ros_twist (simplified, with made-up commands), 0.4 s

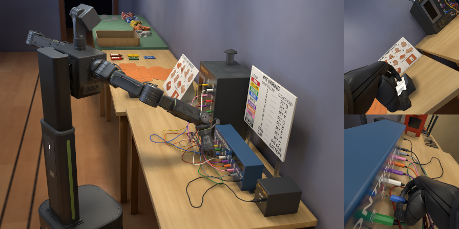R 358 -729 35, 41 -13 -90, -67 -72 -19, 2, tips 14 27 90, 17 47 92, 6 38 52, -9 37 47, -18 35 43. L 401 299 161, 30 -17 -94, -81 47 -34, 13, tips 14 -21 90, 14 -58 91, 5 -36 62, -8 -34 56, -18 -33 50. Base. Camera -935 -1722 994, 64 65 -42, 73 -68 5

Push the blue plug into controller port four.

right_twist: {linear: {x: 0.009, y: -0.006, z: -0.002}, angular: {x: 0.01, y: 0.02, z: -0.02}}
right_gripper: {position: 0.000}
right_thumb: {thumb_x: 0.000, thumb_y: 0.000, thumb_z: 0.000}
right_index: {index_x: 0.000, index_y: 0.000, index_z: 0.000}
right_middle: {middle_x: 0.000, middle_y: 0.000, middle_z: 0.000}
right_ring: {ring_x: 0.000, ring_y: 0.000, ring_z: 0.000}
right_little: {little_x: 0.000, little_y: 0.000, little_z: 0.000}
left_twist: {linear: {x: 0.000, y: 0.000, z: 0.000}, angular: {x: 0.00, y: 0.00, z: 0.00}}
left_gripper: {position: 0.014}
left_thumb: {thumb_x: 0.000, thumb_y: 0.000, thumb_z: 0.000}
left_index: {index_x: 0.000, index_y: 0.000, index_z: 0.000}
left_middle: {middle_x: 0.000, middle_y: 0.000, middle_z: 0.000}
left_ring: {ring_x: 0.000, ring_y: 0.000, ring_z: 0.000}
left_little: {little_x: 0.000, little_y: 0.000, little_z: 0.000}
cmd_vel: {linear: {x: 0.000, y: 0.000}, angular: {z: 0.000}}
